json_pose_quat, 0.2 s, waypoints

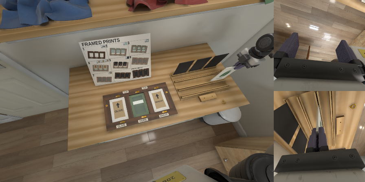R 375 -706 1017, 0 -1 -100, -99 14 0, 3. L 220 379 1282, 0 0 -100, 0 -100 0, 94. Base. Head -20 66. Camera 216 -21 1522, 38 -14 -91, -34 -94 0
{"right": {"position": [0.375, -0.706, 1.017], "rotation": [0.003, 0.655, -0.756, 0.002], "gripper": 0.003}, "left": {"position": [0.220, 0.379, 1.282], "rotation": [0.000, 1.000, 0.000, 0.000], "gripper": 0.094}, "base": [0.000, 0.000, 0.000], "head": [-0.348, 1.151]}

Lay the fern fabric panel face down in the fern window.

{"right": {"position": [0.380, -0.647, 1.023], "rotation": [0.005, 0.582, -0.813, -0.002], "gripper": 0.000}, "left": {"position": [0.220, 0.380, 1.282]}}
